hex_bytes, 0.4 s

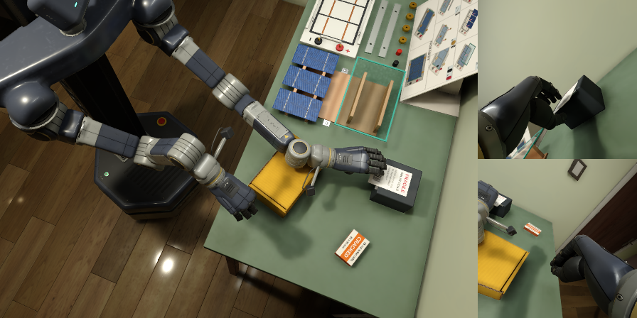R 23 992 275, 26 96 -8, 74 -25 -63, 0, tips 14 39 124, 21 48 125, 4 50 125, -13 51 121, -28 53 109. L 392 1087 400, 78 63 4, -62 74 26, 31, tips 15 -24 125, 21 -70 126, 4 -70 125, -12 -71 122, -28 -72 110. Base. Camera 1967, 0 93 38, 100 1 0

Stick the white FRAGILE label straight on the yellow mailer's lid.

800800800800800800FFF80080080080C8178038008008008008008008008008008077E7822800800800BC68007BC7FF80084E80080082F7FA80083F800800831800800800800
